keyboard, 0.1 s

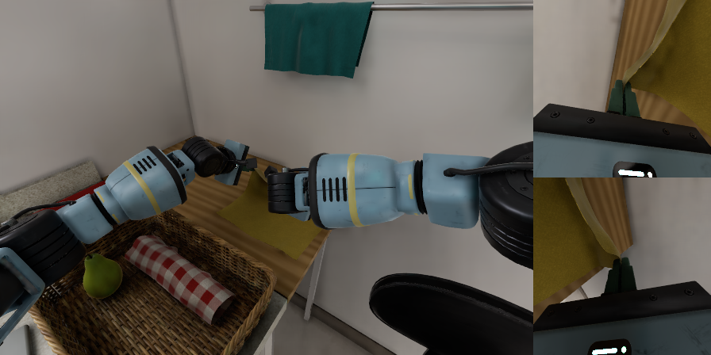R 132 387 478, 46 56 68, 31 -83 47, 2. L -47 381 603, 46 56 69, -31 83 -46, 2. Base. Head 10 35. Camera 1392, 0 57 82, 100 0 0

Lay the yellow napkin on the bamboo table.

R> a4 f3 s6 k1 j1 z2 L> a5 f3 s6 k1 j1 z2
